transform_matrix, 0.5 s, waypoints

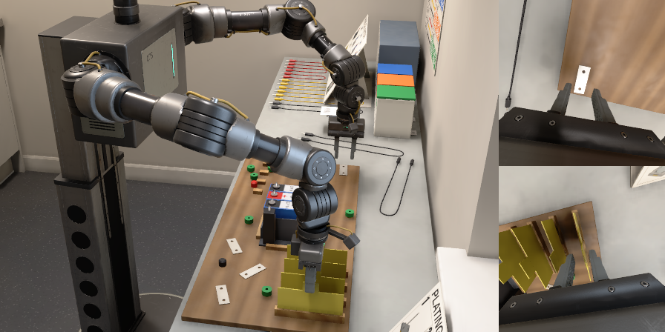R 612 -347 118, 0 0 -100, 10 -100 0, 28. L 580 367 72, 0 0 -100, -99 -13 0, 39. Base. Camera 798 -1446 1009, -25 84 -48, 96 28 -1
right matrix: 0.995 0.097 0.000 0.612 0.097 -0.995 -0.002 -0.347 0.000 0.002 -1.000 0.118; gripper: 0.028
left matrix: 0.129 -0.992 -0.003 0.580 -0.992 -0.129 -0.003 0.367 0.003 0.003 -1.000 0.072; gripper: 0.039
base: 0.000 0.000 0.000

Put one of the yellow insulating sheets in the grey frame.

right matrix: 0.995 0.095 0.001 0.612 0.095 -0.995 -0.003 -0.347 0.001 0.003 -1.000 0.118; gripper: 0.000
left matrix: 0.129 -0.992 -0.003 0.580 -0.992 -0.129 -0.003 0.367 0.003 0.003 -1.000 0.073
